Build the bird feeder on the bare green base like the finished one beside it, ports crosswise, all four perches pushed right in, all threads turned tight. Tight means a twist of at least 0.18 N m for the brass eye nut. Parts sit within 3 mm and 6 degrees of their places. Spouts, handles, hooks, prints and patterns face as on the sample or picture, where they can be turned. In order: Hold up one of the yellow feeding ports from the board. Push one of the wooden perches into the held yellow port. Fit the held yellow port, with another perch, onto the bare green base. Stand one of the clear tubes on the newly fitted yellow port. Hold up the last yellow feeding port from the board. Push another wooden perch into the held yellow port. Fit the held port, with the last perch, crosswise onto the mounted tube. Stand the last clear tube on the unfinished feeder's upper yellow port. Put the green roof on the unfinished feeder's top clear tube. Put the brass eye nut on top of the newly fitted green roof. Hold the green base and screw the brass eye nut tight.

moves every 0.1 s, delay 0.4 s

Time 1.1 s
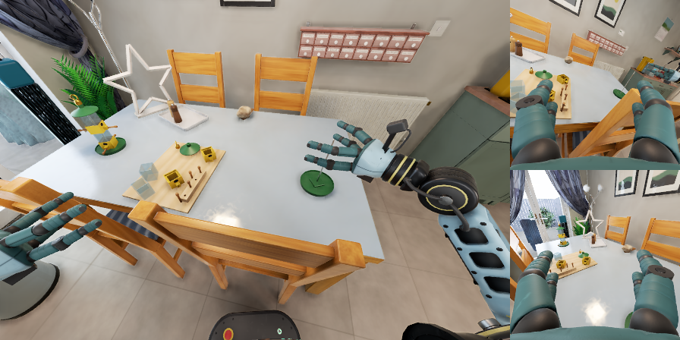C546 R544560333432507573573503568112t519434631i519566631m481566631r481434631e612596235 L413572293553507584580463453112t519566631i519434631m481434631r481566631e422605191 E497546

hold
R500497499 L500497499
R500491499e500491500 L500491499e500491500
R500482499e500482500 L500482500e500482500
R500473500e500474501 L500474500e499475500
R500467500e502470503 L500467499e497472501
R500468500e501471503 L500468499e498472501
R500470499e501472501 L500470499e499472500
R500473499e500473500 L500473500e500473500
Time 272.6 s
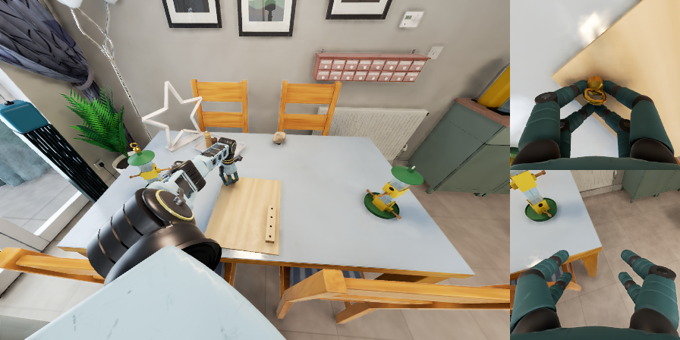C544 R677626266528567569593500463071t519456631i519544631m481544631r481456631e609567176 L466661400494600494572500430016t519516630i519484631m481494630r481504630e448587332 E549543

L499473498e490489503
L500482498
hold
hold
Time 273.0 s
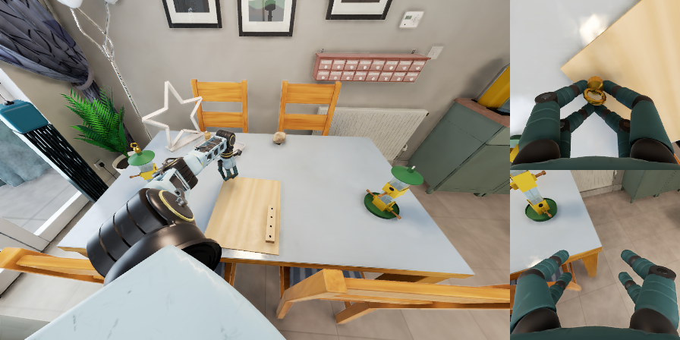C543 R677626266528567569593500463071t519456631i519544631m481544631r481456631e609567176 L466650401495600495572500430016t519516630i519484631m481494630r481504630e443585332 E549543

hold
hold
L500492499
L501483498
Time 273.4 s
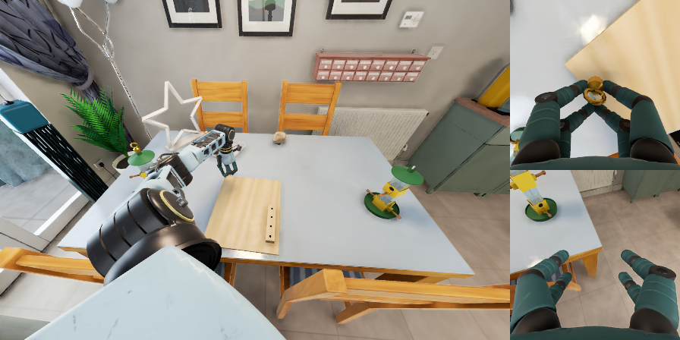C543 R677625266528567569593500463071t519456631i519544631m481544631r481456631e609566176 L466647400495600494572500430016t519516630i519484631m481494630r481504630e441582332 E549543

L505470496501502499500
L510459493501503497500
L517450488503505495500
L524445484504507493500
L531444480505508492500
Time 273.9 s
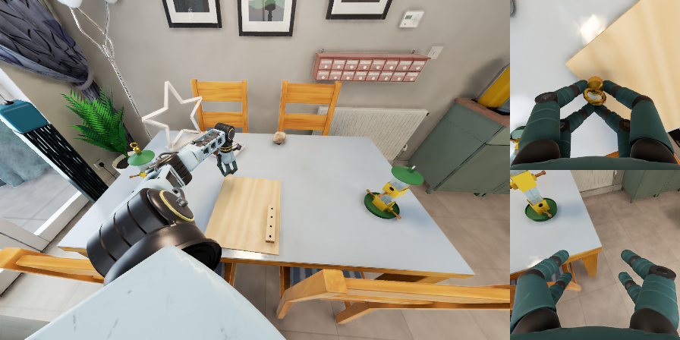C544 R677626266528567569593499463071t519456631i519544631m481544631r481456631e609566176 L466644400495600494572500430016t519516630i519484631m481494630r481504630e439581332 E549543

L536446478505510491500
L540449475505510490500
L543451474505511490500
L544453473505511489500
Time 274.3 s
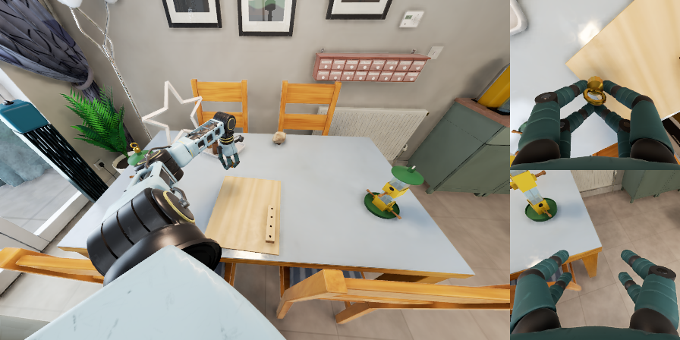C544 R677625266528567569593499463071t519456631i519544631m481544631r481456631e609566176 L472628397500600498567499426016t519516630i519484631m481494630r481504630e433576331 E549543

L545455473505511489500
L547456472506511489500
L548457472506511489500
L548458471506510489500
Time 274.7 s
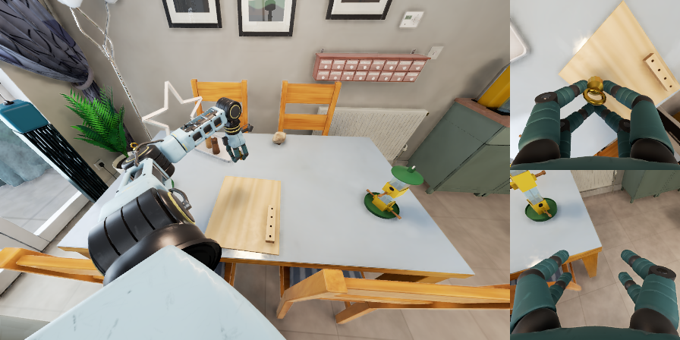C543 R677626266528567569593500463071t519456631i519544631m481544631r481456631e609567176 L486612390510599504558497419016t519516630i519484631m481494630r481504630e431573331 E549543

L549458472505510490500e518495511
L549459472505510490500e522492513
L549459472505509490500e527495513
L549458471504509491500e532494514
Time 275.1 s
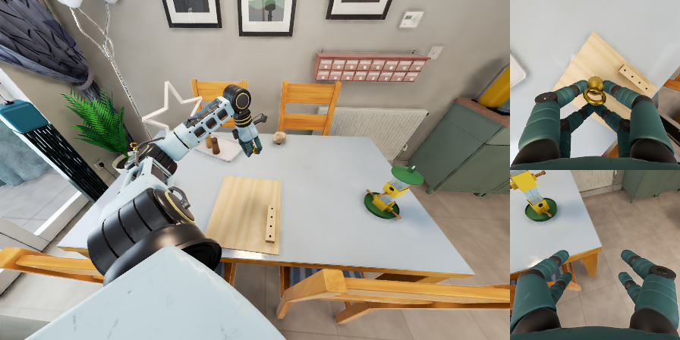C543 R677626266528567569593499463071t519456631i519544631m481544631r481456631e609566176 L501598382522597509548497412016t519516630i519484631m481494630r481504630e434574333 E549543

L549457472504508491500e536493514
L549457472504507493500e538489514
L548457473503506493500e540486513
L544459475503505495500e539480512
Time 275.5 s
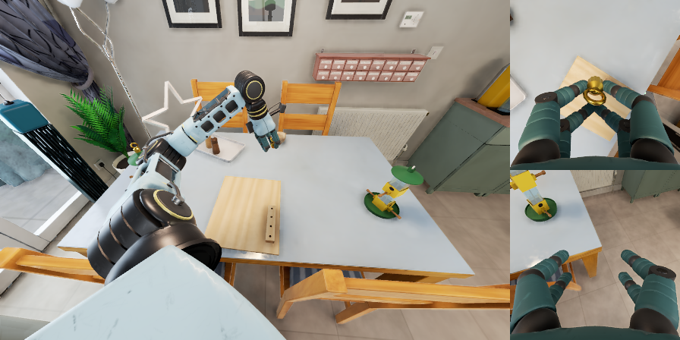C543 R677626266528567569593499463071t519456631i519544631m481544631r481456631e609566176 L517585373533594512538498407016t519516630i519484631m481494630r481504630e441572337 E549543

L538462478502504496500e535475510
L529469482e526477507
L521476487e519483504
L512485492
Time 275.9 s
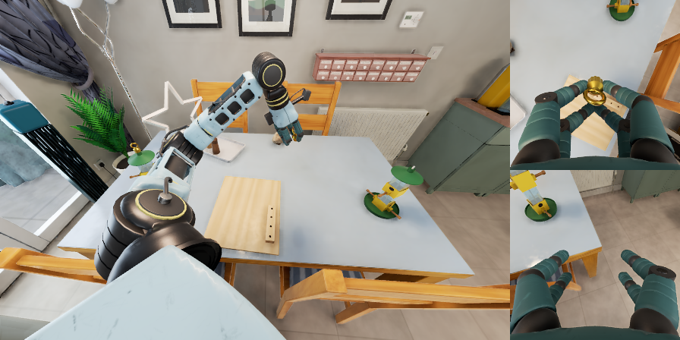C543 R677626266528567569593500463071t519456631i519544631m481544631r481456631e609567176 L533572364540591512531499405016t519516630i519484631m481494630r481504630e454568341 E549543

hold
hold
hold
hold
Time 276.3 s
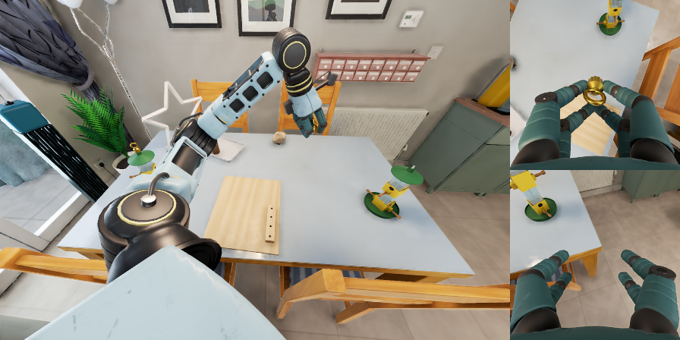C543 R677626266528567569593500463071t519456631i519544631m481544631r481456631e609566176 L543562359543590513528500404016t519516630i519484631m481494630r481504630e461561343 E549543

hold
hold
L498499499
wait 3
B501497502
B502493505
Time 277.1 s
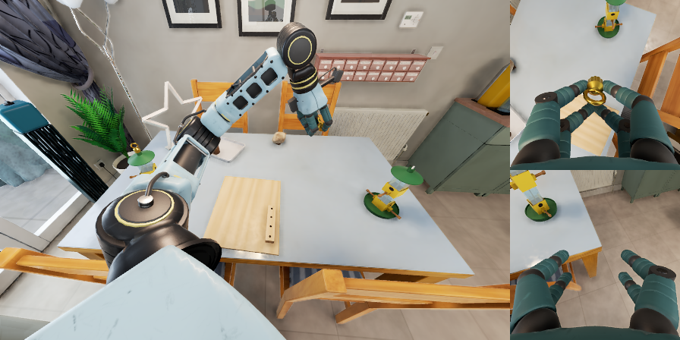C543 R677626266528567569593500463071t519456631i519544631m481544631r481456631e609567176 L544561359543589512528500404016t519516630i519484631m481494630r481504630e462561343 E549543

L499499499 B502489509
B503485511
B504481513
L500499498 B505478516
B506475519
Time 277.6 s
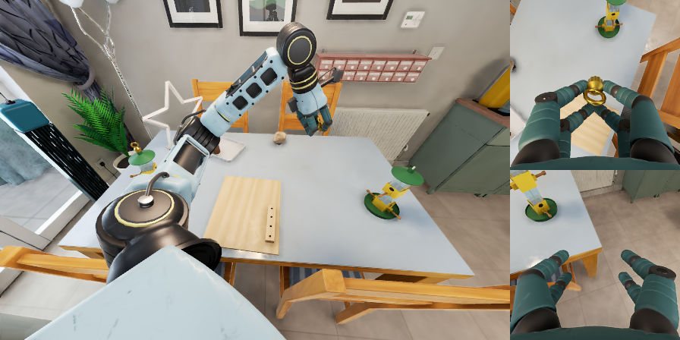C544 R677626266528567569593499463071t519456631i519544631m481544631r481456631e610567176 L544561359543589512528500404016t519516630i519484631m481494630r481504630e462561342 E549543

B507471521
B508468524
B508465526
B509462529
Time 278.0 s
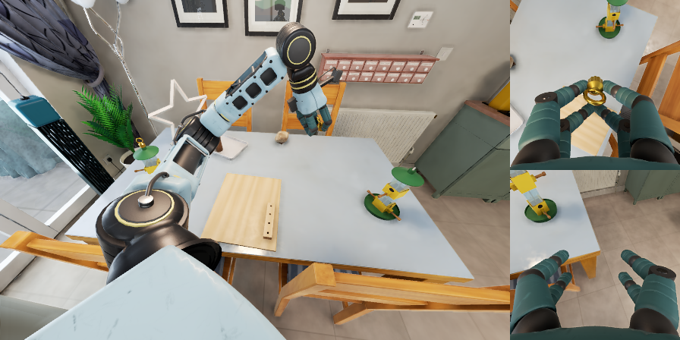C543 R677626266528567569593499463071t519456631i519544631m481544631r481456631e609567176 L544561359543589512528500404016t519516630i519484631m481494630r481504630e462561343 E549543

B510458531
B511455533
B512453535
B513450538
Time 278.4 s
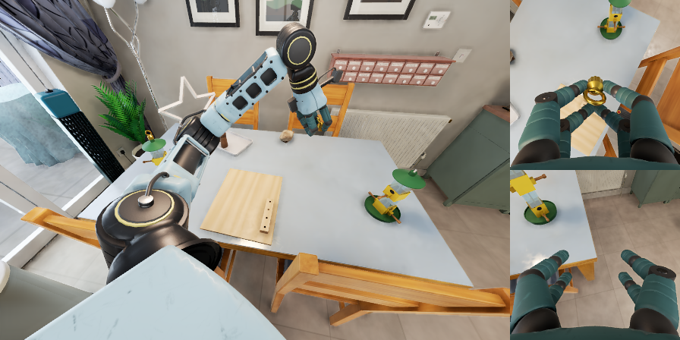C544 R677626266528567569593500463071t519456631i519544631m481544631r481456631e611567176 L544561359543589512528500404016t519516630i519484631m481494630r481504630e462561341 E549543

B513447540
B513445541
B514443542
B515441544
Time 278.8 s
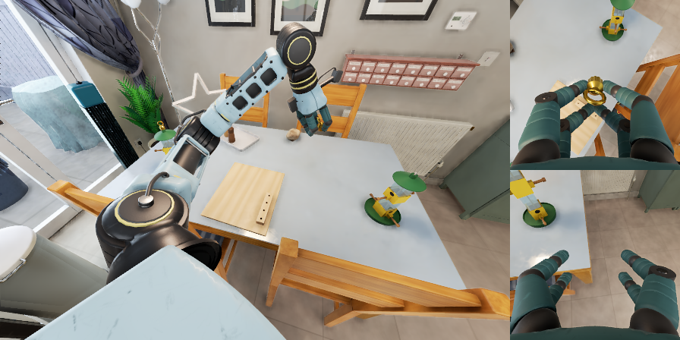C543 R677626266528567569593500463071t519456631i519544631m481544631r481456631e612567176 L544561359543589512528500404016t519516630i519484631m481494630r481504630e462561341 E549543

B516438546
B517436548
B517435549
B517434550
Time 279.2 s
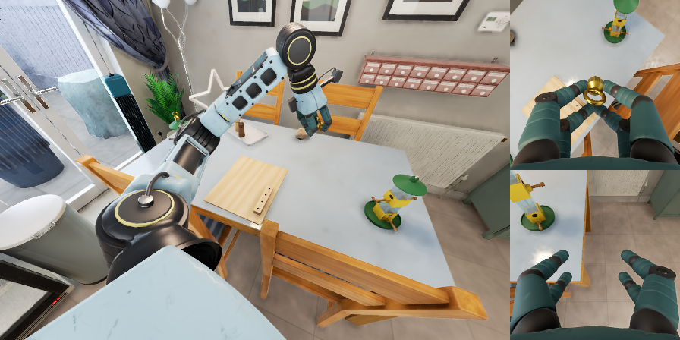C543 R677626266528567569593499463071t519456631i519544631m481544631r481456631e613567176 L544561359543589512528500404016t519516630i519484631m481494630r481504630e463561341 E549543

B518433550
B518431551
B518430552
B519429553
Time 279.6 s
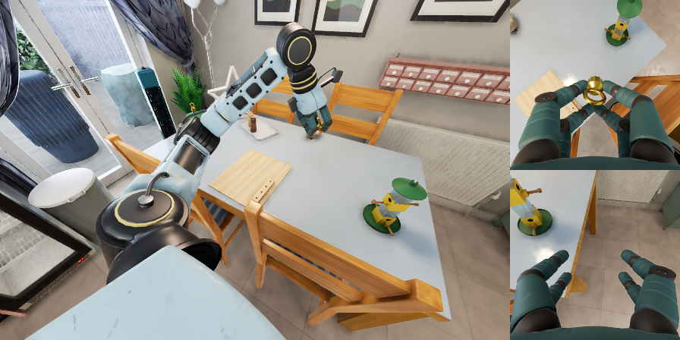C543 R677626266528567569593500463071t519456631i519544631m481544631r481456631e613567176 L544561359543589512528500404016t519516630i519484631m481494630r481504630e462561341 E549543

B519429553
B519429554
B519429554
B519428554
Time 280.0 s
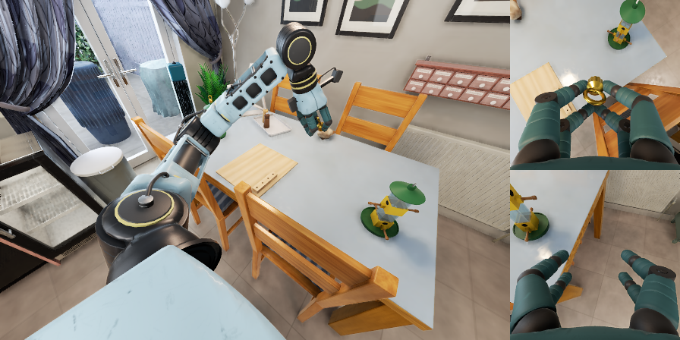C543 R677626266528567569593500463071t519456631i519544631m481544631r481456631e613567176 L544561359543589512528500404016t519516630i519484631m481494630r481504630e463561341 E549543

B519428553
B519429553
B519430553
B518430552
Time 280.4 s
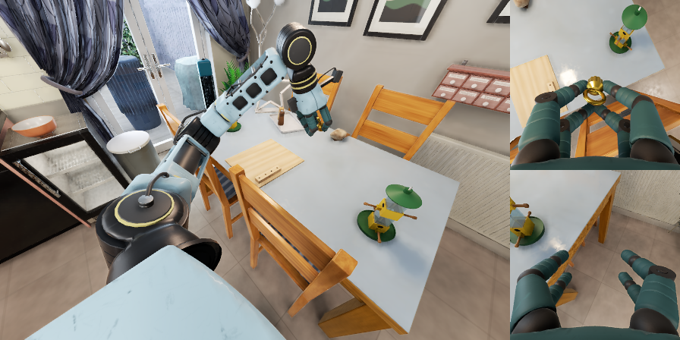C543 R677626266528567569593500463071t519456631i519544631m481544631r481456631e613567176 L544561359543589512528500404016t519516630i519484631m481494630r481504630e463561340 E549543

B518431551
B518432551
B518434550
B517435549
